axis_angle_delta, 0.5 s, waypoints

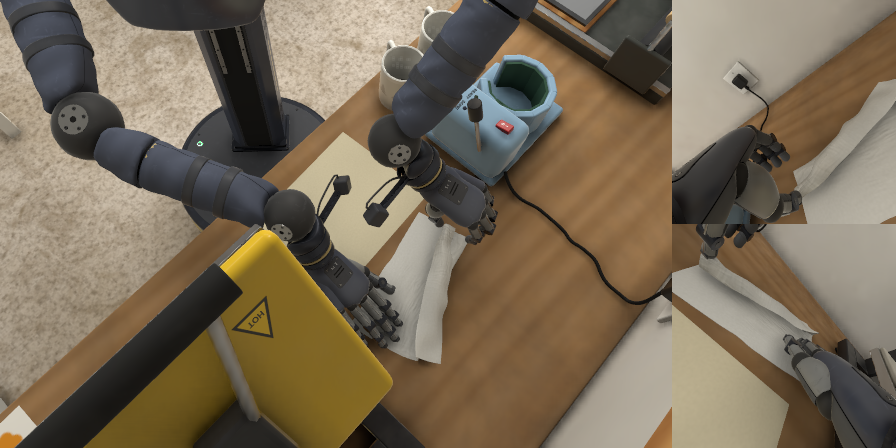R 561 250 -12, 10 -6 -99, 63 77 1, 30, tips 56 104 74, 26 144 97, 4 153 102, -18 145 97, -40 123 85. L 466 433 53, 0 16 -99, -50 -86 -14, 41, tips 15 -19 125, 21 -75 125, 4 -74 125, -13 -74 121, -28 -77 109. Camera 760 238 859, -36 0 -93, 2 100 -1

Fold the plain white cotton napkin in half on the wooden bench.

right position: 0.0 -0.1 -0.3; rotation: -0.75 0.64 -0.17 1.1; gripper: 2.7; thumb: 0.0 0.0 0.1; index: 0.0 0.0 0.0; middle: 0.0 -0.6 0.6; ring: 0.0 0.0 0.0; little: 0.0 0.0 0.0
left position: 1.8 3.2 2.6; rotation: -0.96 0.29 -0.02 16.3; gripper: 4.0; thumb: 0.0 0.0 0.0; index: 0.0 0.1 0.0; middle: 0.0 0.0 0.0; ring: 0.0 0.0 0.0; little: 0.0 0.0 0.0
